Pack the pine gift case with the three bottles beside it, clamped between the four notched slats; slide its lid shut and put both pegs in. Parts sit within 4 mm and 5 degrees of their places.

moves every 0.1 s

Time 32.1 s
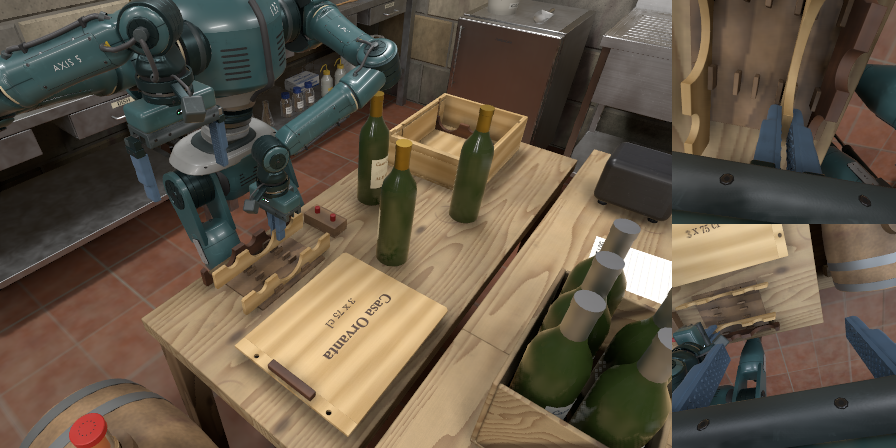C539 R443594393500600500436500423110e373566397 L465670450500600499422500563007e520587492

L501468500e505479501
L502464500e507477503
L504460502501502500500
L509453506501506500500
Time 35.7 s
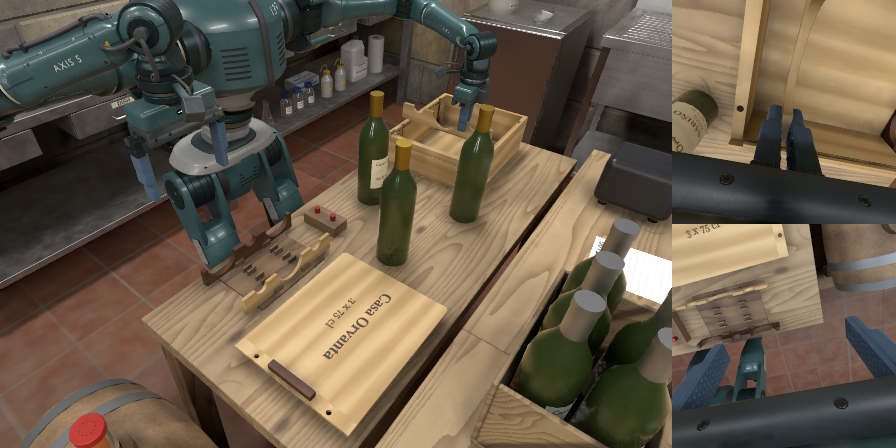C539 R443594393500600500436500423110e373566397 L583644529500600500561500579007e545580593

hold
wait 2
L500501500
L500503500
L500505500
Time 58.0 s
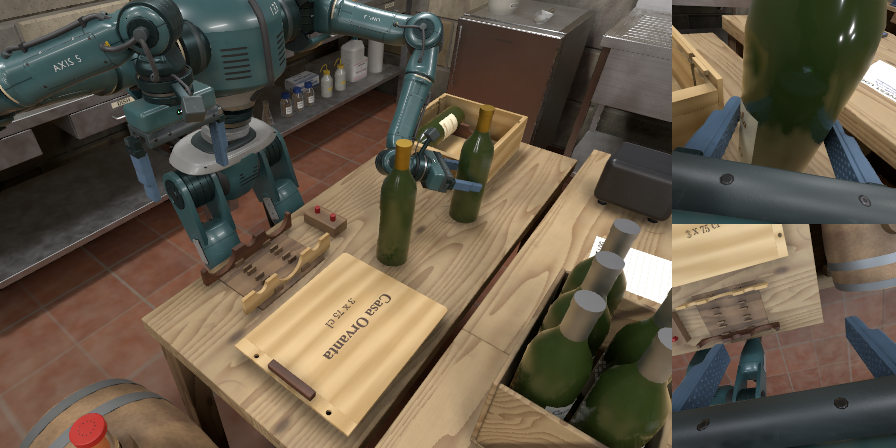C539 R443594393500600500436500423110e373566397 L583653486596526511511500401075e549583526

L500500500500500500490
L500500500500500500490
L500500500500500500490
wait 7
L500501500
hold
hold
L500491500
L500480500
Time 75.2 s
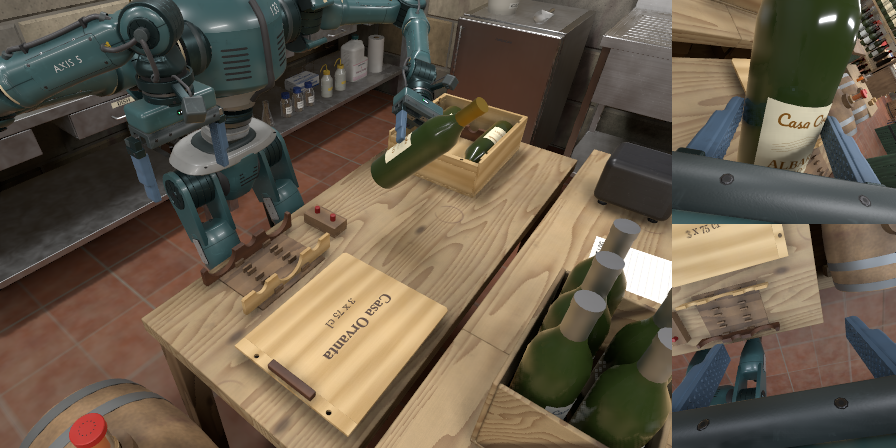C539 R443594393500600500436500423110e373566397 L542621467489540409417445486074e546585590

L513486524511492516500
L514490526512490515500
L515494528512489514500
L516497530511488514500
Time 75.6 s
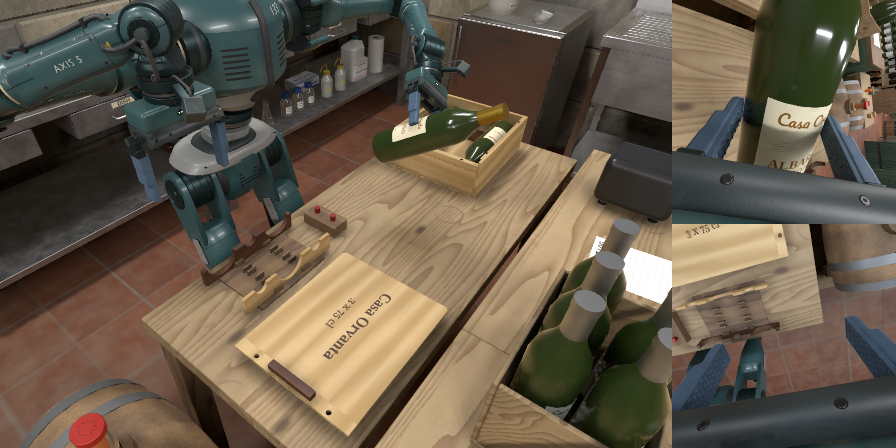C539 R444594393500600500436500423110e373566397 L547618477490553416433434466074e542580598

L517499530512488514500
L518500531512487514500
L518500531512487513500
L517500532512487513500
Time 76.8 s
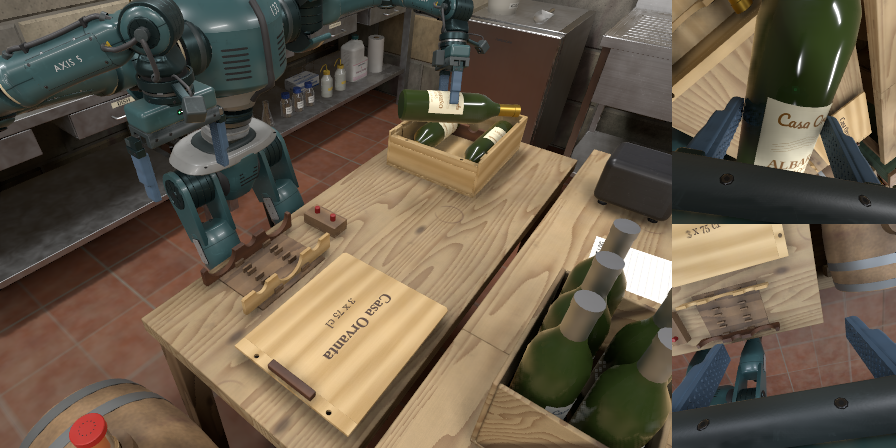C539 R444594393500600500436500423110e373566397 L568621520497589455514456411074e533576609

L517500533512482507500
L517501532512482506500
L517503533512481505500
L516505532512481505500
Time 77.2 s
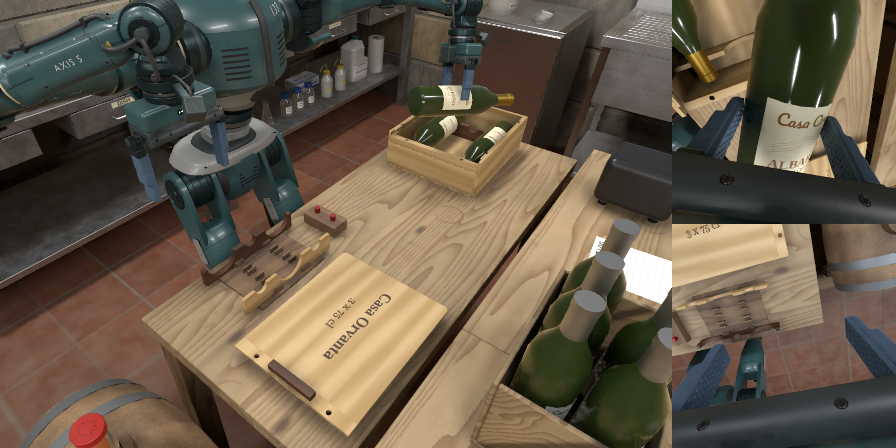C539 R444594393500600500436500423110e373566397 L575623533498596472542475413074e533576610

L515507532512481503500
L515508531512480502500
L515509531512480502500
L514510529512481501500
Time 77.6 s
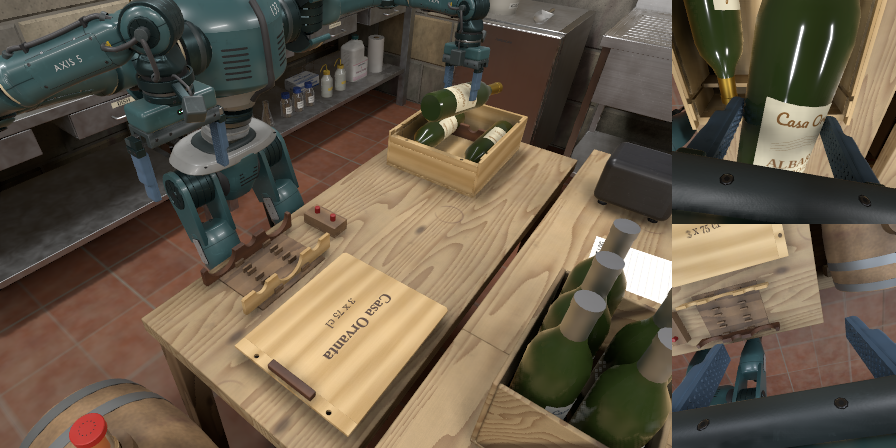C539 R444594393500600500436500423110e373566397 L582628546500599489567492426073e533577610

L512512526510483501500
L509514522509486501500
L505515514505491500500
L502515505502497500500
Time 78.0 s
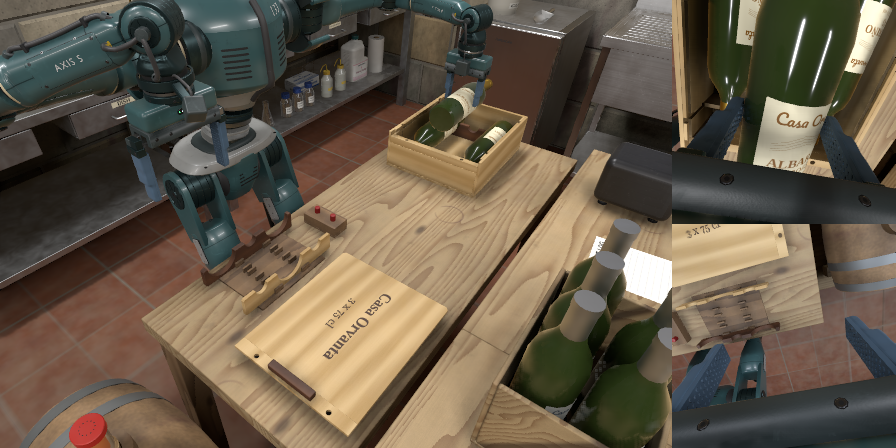C539 R444594393500600500436500423110e373566397 L586636554501600500579499439073e534577609

L500508501
L499500499
hold
hold
hold
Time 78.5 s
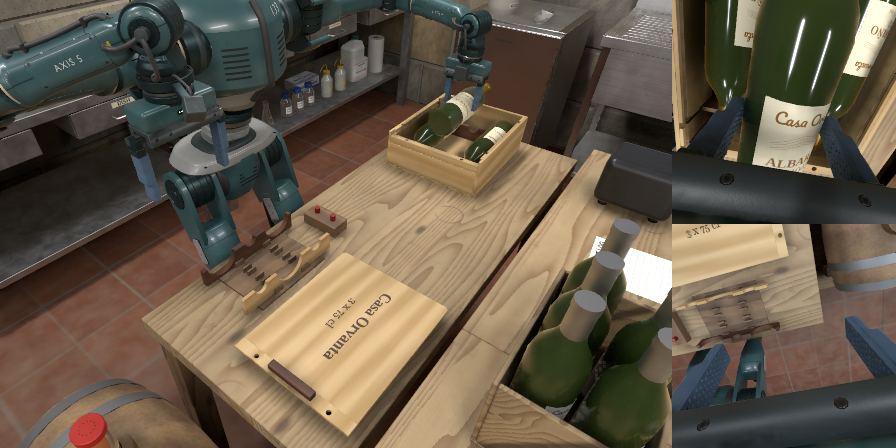C539 R444594393500600500436500423110e373566397 L586638554500600500579500439073e534578609

hold
hold
L499495499
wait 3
L499506500500500499500
L499517499
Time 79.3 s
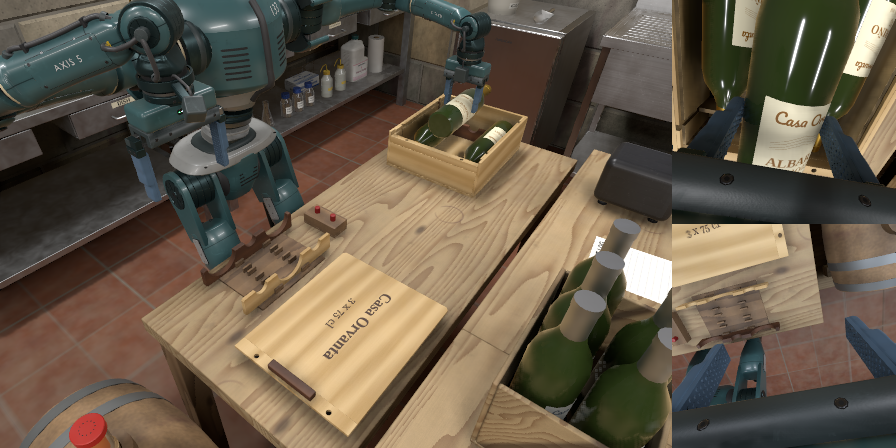C539 R444594393500600500436500423110e373566397 L586641554501600500579499439073e534578609

L498525500500500499500
L499526500
L499526501
L499524500
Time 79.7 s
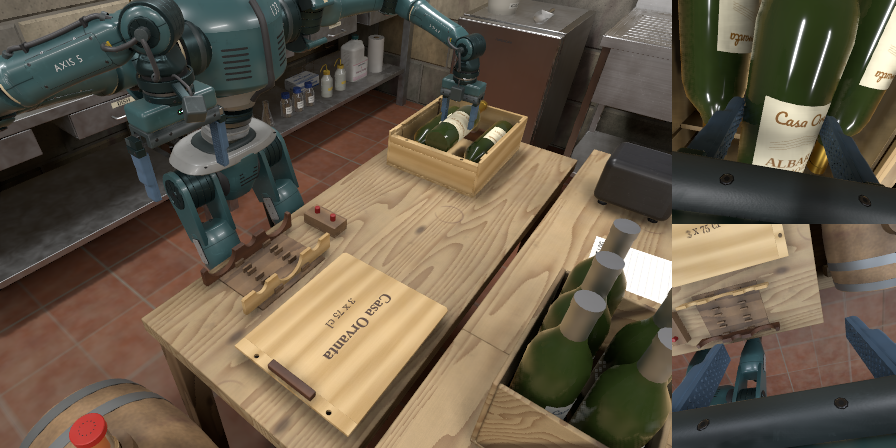C539 R444594393500600500436500423110e373566397 L586654554502600500579498439073e535579608

L499520500
L499515499
L500511500
L500509500e504499497
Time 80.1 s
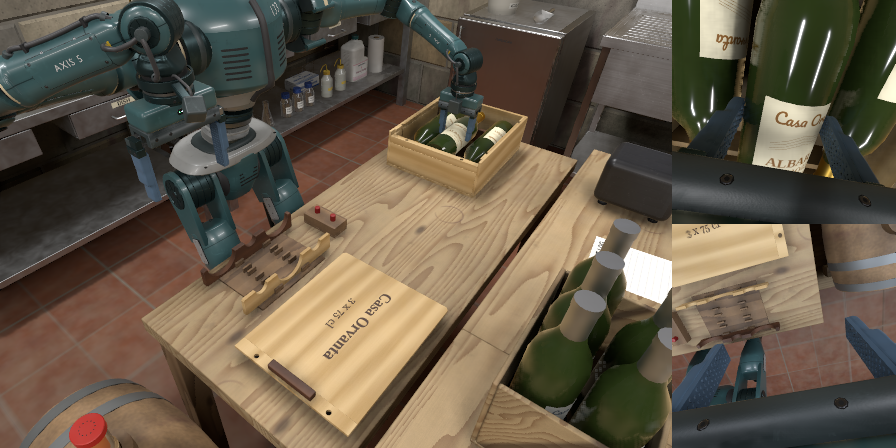C539 R444594393500600500436500423110e373566397 L586662554502600500579499439073e536581606

L499507500
L499505499
L499505500
L500504500
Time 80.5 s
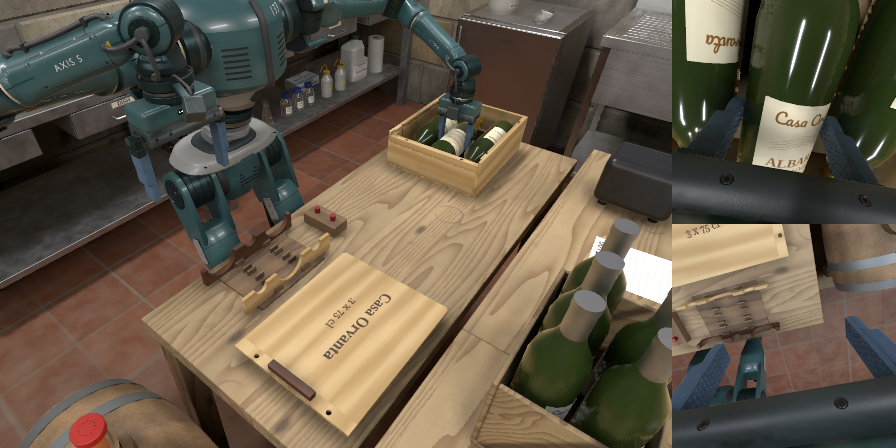C539 R444594393500600500436500423110e373566397 L586667554502600500579499439073e537581604

L499503500
L499502500
hold
hold
hold
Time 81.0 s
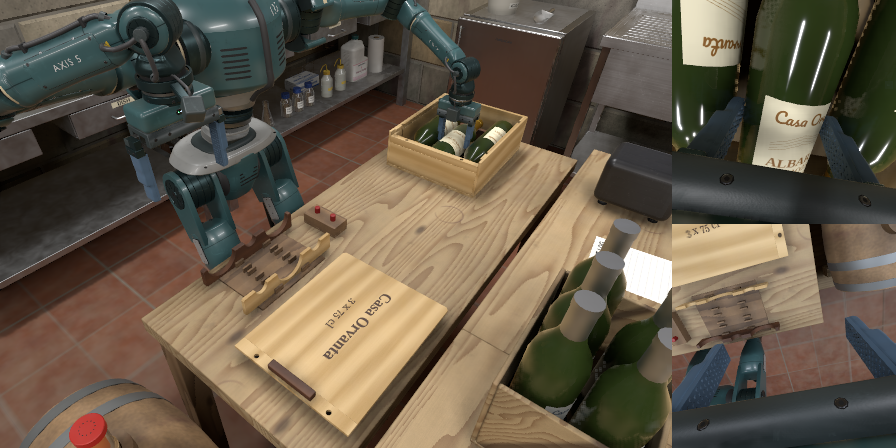C539 R443594393500600500436500423110e373566397 L586668554502600500579498439073e538582604

L500497500500500500500
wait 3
L499496500
hold
hold
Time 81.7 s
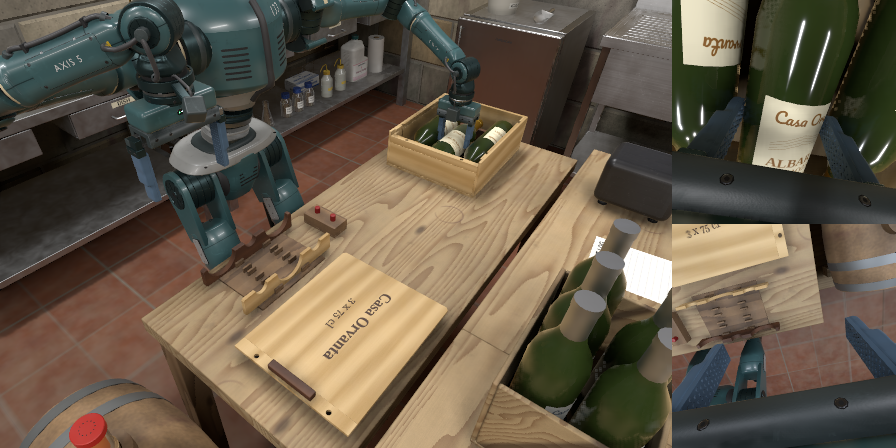C539 R444594393500600500436500423110e373566397 L586668554502600500579498439073e537582604

hold
R502505504500496500460 L500499500500500500510
R506512508500492499460 L500499500500500500504
R511519513501487499460
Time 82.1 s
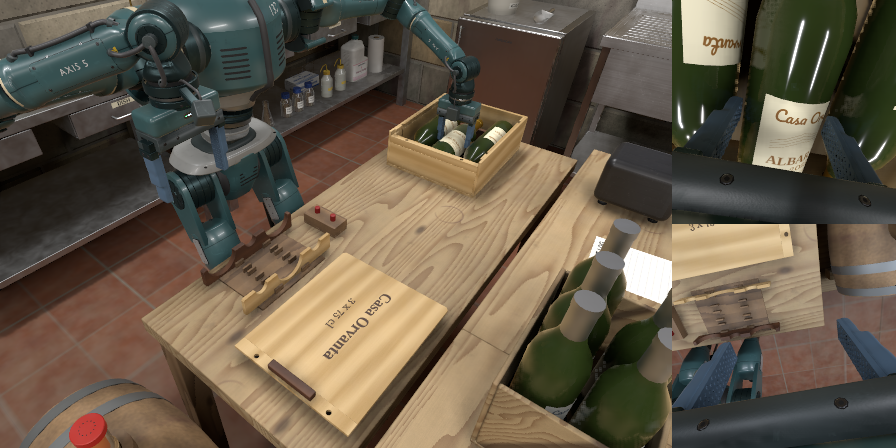C539 R445597394501600500441500419096e374566397 L586667554503600499579498439076e537582604

R516524517501482499460
R519530521501478499460
R521535525501475498460
R522537527501474498463 L500499500
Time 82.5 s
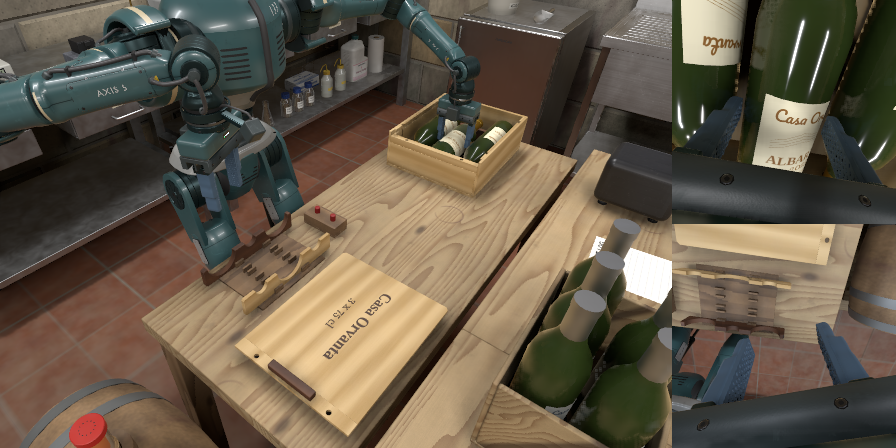C539 R454611405502600502473502404055e378568395 L586667554503600499579498439076e537582604

R523536526501473498500 L499495500500499501509
R523536527501473497500 L500490500
R522537527501473497500e526503494 L500485500
R523537527501473497500 L500477500
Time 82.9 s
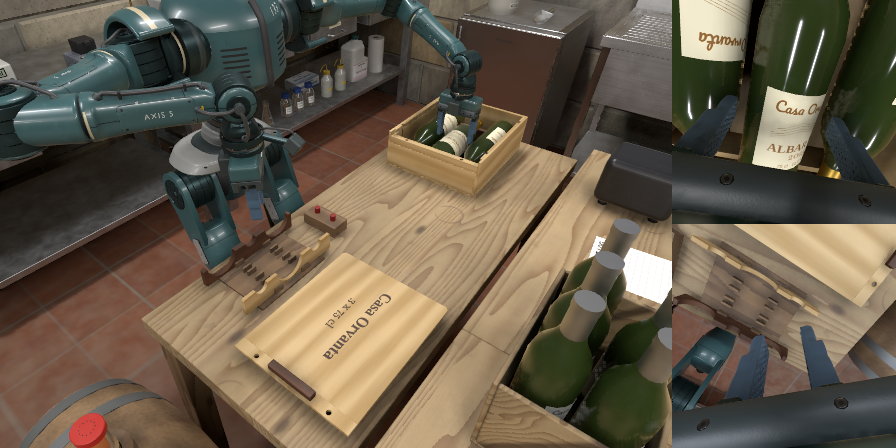C539 R464627416504600504514504401032e388570392 L586662554502600499579498439085e537581605

R523536526500473497500 L500469500500500500500
R522536526500474497500 L499460499
R523536526500474496500 L498453497499501501460
R522536526500474496500 L494454487495504505460
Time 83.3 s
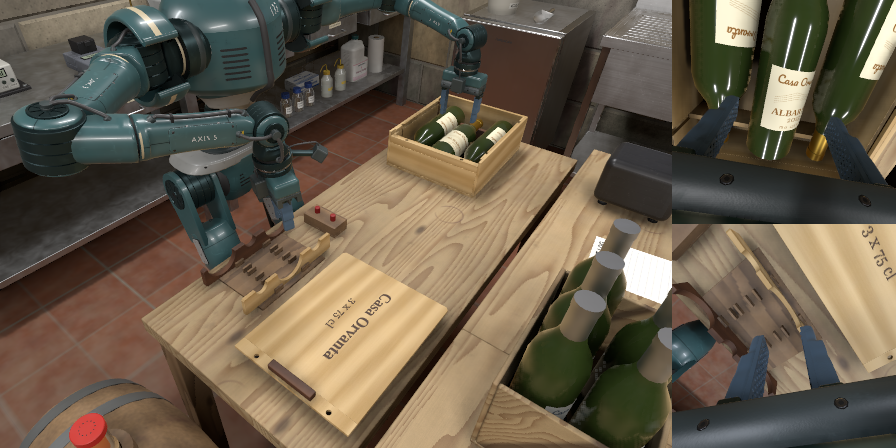C539 R472641426506600506547503412032e403575390 L585647553501600499579498439083e534578608

R521534525500475497500 L488461477491507510460
R518529521500479497500 L482469467487510514460
R515524517500483497500 L478476461484512516467
R510517512500488498500e517506503 L476479458483513518500
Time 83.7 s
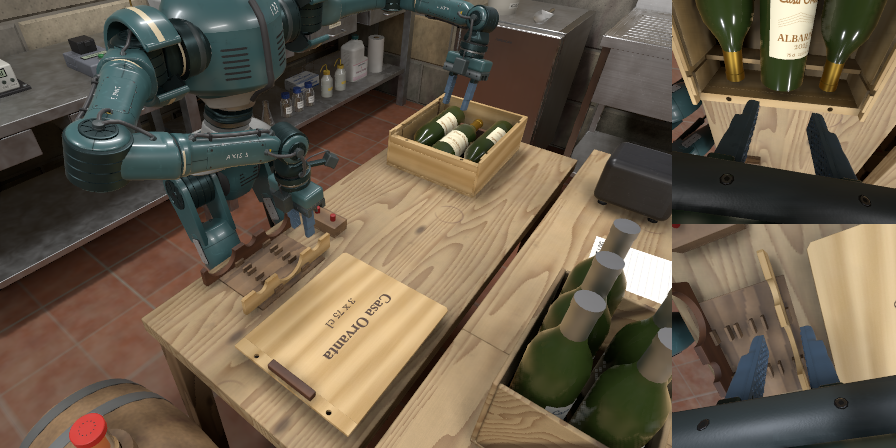C539 R480654435507599508573500432032e415582391 L578632541482597482570500428047e537578605

R507511508500492499500 L475479458482512518500
R504505504500496499500 L475478458482512518500
L475478459482512517500
L476477459481512516500
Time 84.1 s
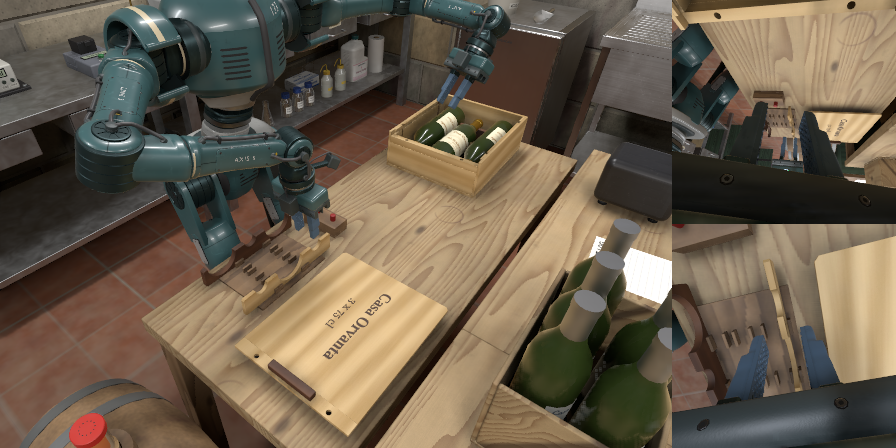C539 R482658437508599509578500438032e418583391 L566622520450578463554494416032e542579598

L477476459479510516500e512503481
L477476459478508516500e511503481
L477475459477507515500
L477475459476506514500
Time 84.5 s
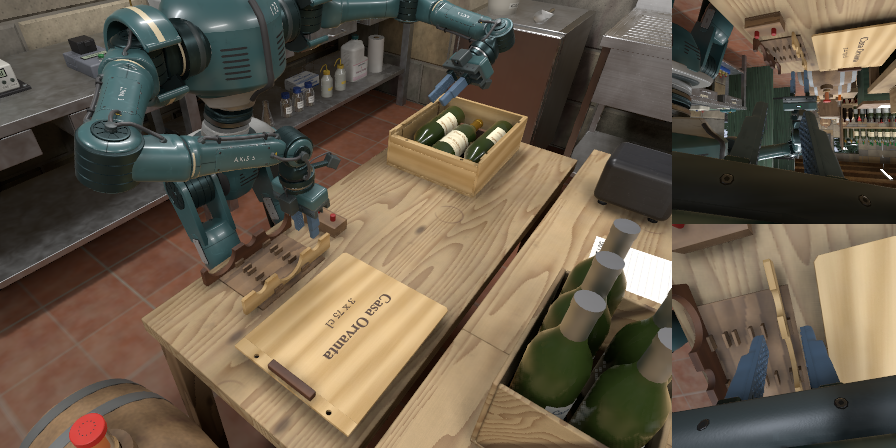C539 R482657437508599509578499437032e418583391 L556611503429550450545477414032e547581590

L479475460476505514500
L480476462477505513500
L480476463478505513500
L482479468480504511500
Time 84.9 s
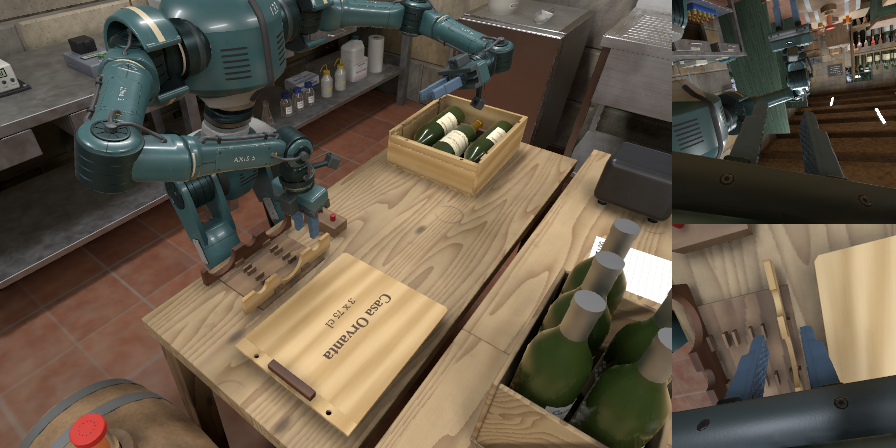C539 R482657437508599509578500437032e418583391 L547601486418517445545458421032e550587581

L486483475483503509500
L491488483488502507500
L494492488493502505500
L497496494496501502500
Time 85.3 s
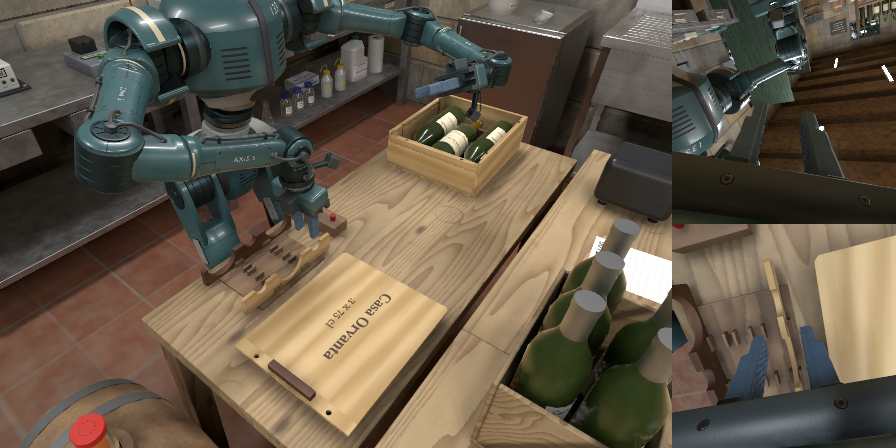C539 R482657437508599509578500437032e418583391 L543596479416501446546450427032e551591574

hold
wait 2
L500500500
hold
L500501500
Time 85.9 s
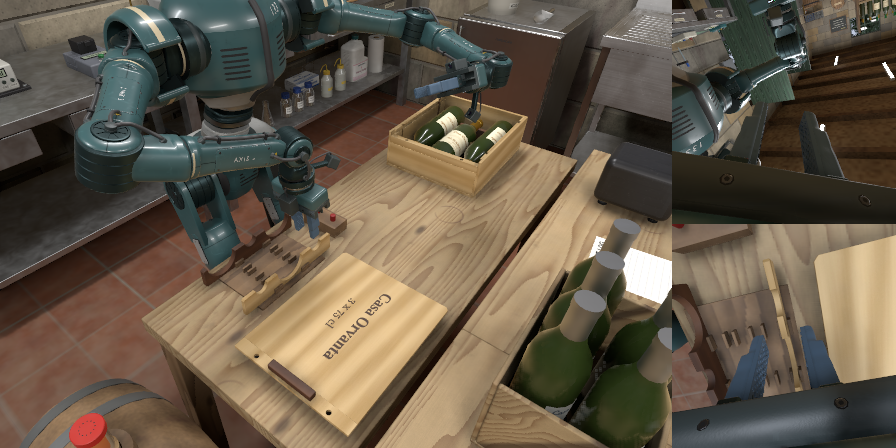C539 R482657437508599509578500437032e418583391 L543596479416500446546450427032e551592574

hold
hold
hold
R499510500
R497519499
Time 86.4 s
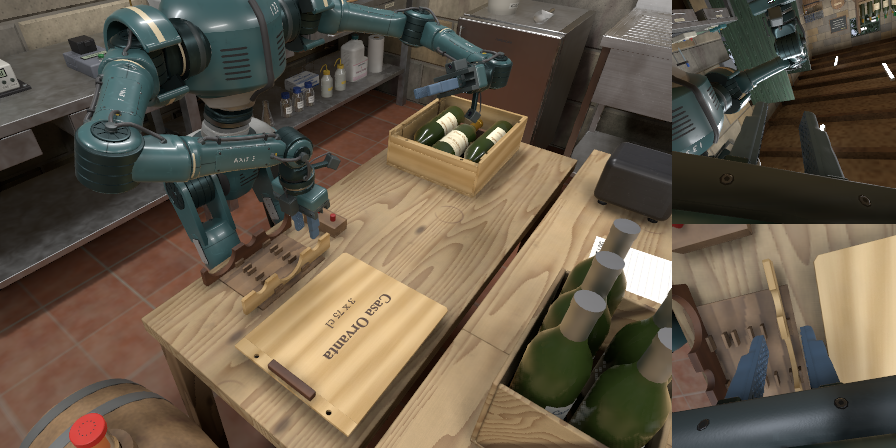C539 R482659437508599509578499437032e418583391 L543596479416500446546450427032e551592574

R496524499
R497524499
R498523500
R500521501
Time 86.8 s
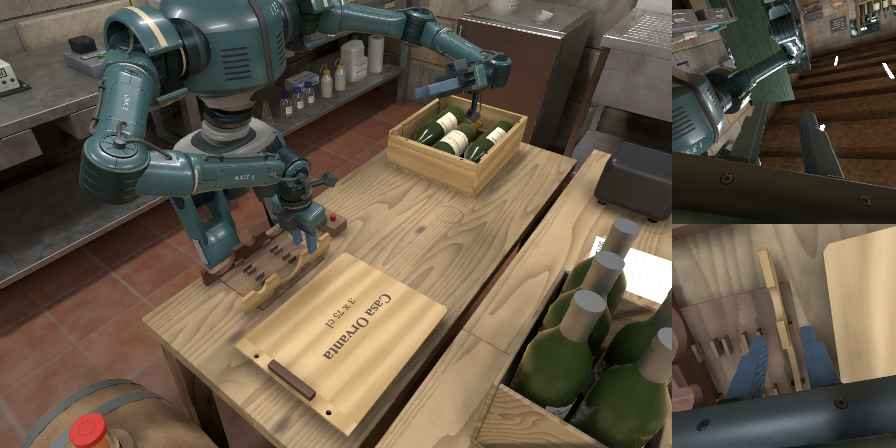C539 R481669437508599509578500437032e418589392 L543596479416500446546450427032e551592574

R500518500
R500515500
R500508500
R500503500
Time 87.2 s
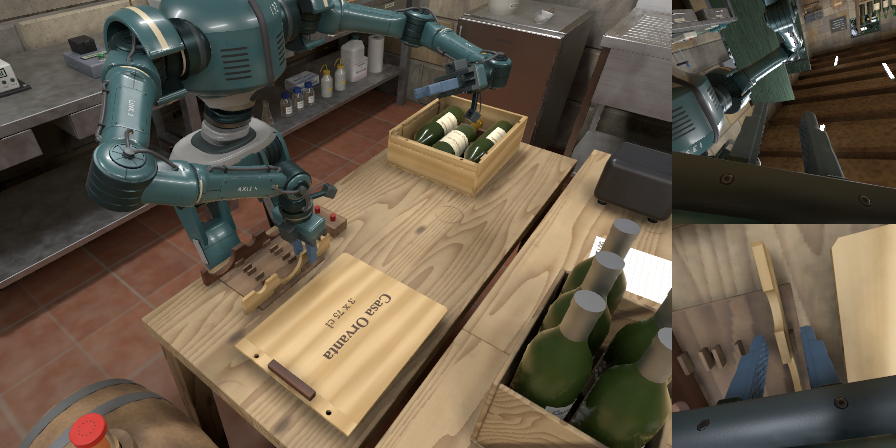C539 R481675437508599509578500437032e419592393 L543596479416500446546450427032e551592574

hold
R500500500500500500468
hold
hold
hold
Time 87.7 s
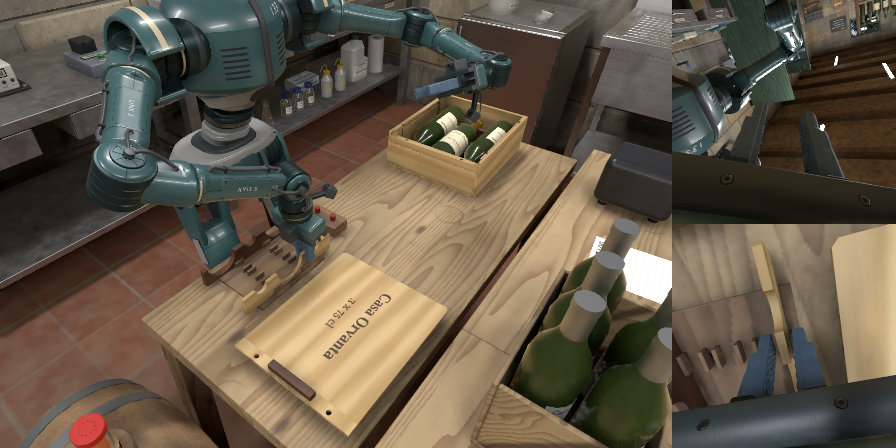C539 R481676437508599509578500437013e419592393 L543596479416500446546450427032e551592574

hold
hold
hold
hold
R500489500
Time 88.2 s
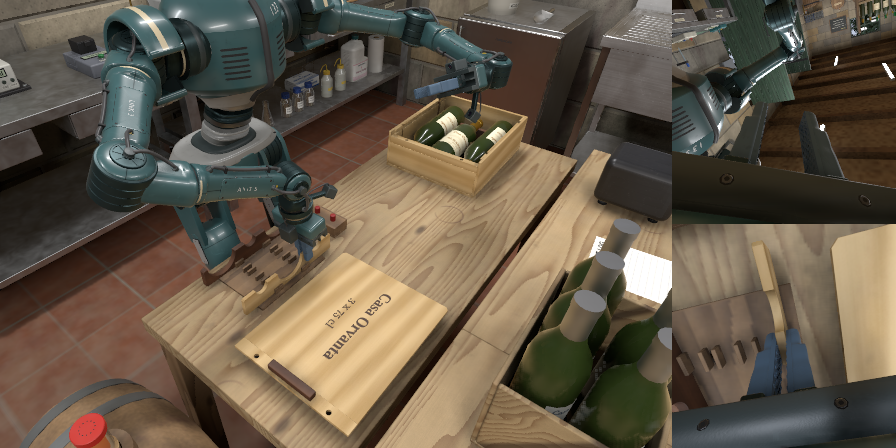C539 R481675437508599509578500437007e419592393 L543596479416500446546450427032e551592574

R500478500e498487497
R500472499e499482497
R500470500
R501468501501499500500
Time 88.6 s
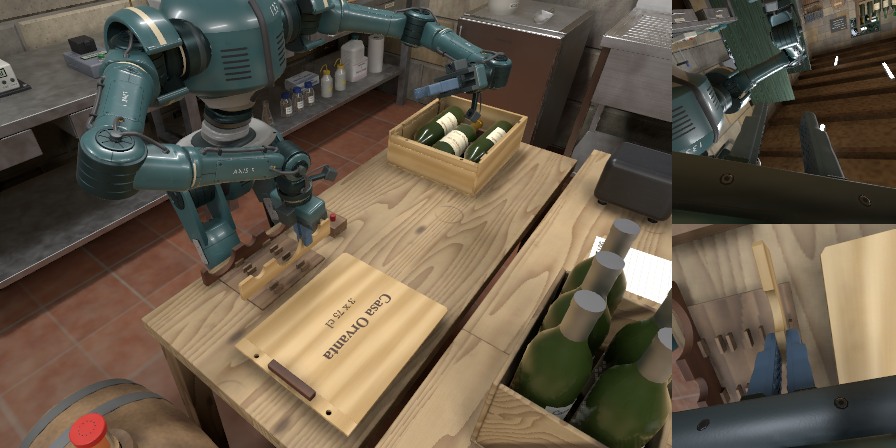C539 R481663437508599509578499437007e418586391 L543596479416500446546450427032e551592574

R503466502502499498500
R511463507505499492500
R519461513509498486500
R526463518512497481500
